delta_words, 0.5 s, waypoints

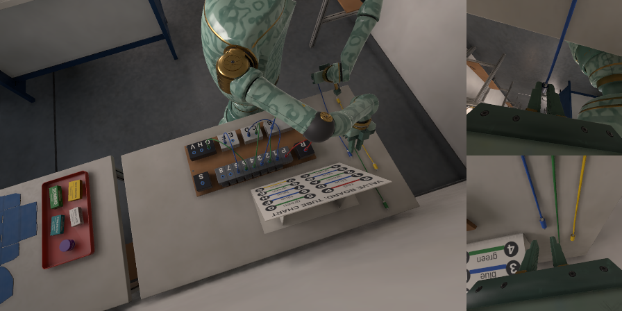R 456 912 337, 14 86 -48, 95 1 30, 24. L 336 910 713, -18 81 56, -95 0 -31, 12. Base. Camera 1801, -7 94 33, 100 7 0

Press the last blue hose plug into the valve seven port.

R right 3 down 39 away 4 ccw 1 L right 0 close 12 B500500500
